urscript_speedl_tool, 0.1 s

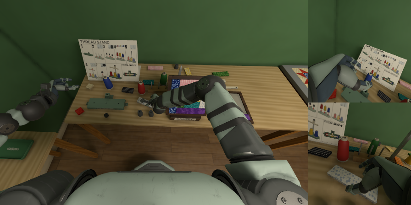R -32 686 438, -50 83 22, 41 1 91, 40, tips 13 3 105, 13 75 105, 5 37 62, -8 34 56. L -381 427 372, 57 47 67, 76 -1 -65, 33, tips 13 -8 104, 13 -71 105, 6 -36 62, -9 -33 56. Base. Head 0 58. Camera 749, 0 85 53, 100 0 0

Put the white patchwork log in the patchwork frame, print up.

speedl(in_tool([-0.050, 0.014, 0.098, 0.00, 0.00, 0.00]), a=5) # right
rq_move(129) # right
set_thumb([0.000, 0.000, 0.000]) # right
set_index([0.000, 0.000, 0.000]) # right
set_middle([0.000, 0.000, 0.000]) # right
set_ring([0.000, 0.000, 0.000]) # right
speedl(in_tool([0.000, 0.000, 0.000, 0.00, 0.00, 0.00]), a=5) # left
rq_move(150) # left
set_thumb([0.000, 0.000, 0.000]) # left
set_index([0.000, 0.000, 0.000]) # left
set_middle([0.000, 0.000, 0.000]) # left
set_ring([0.000, 0.000, 0.000]) # left
set_base([0.000, 0.000, 0.00])
set_head([0.00, 0.00])
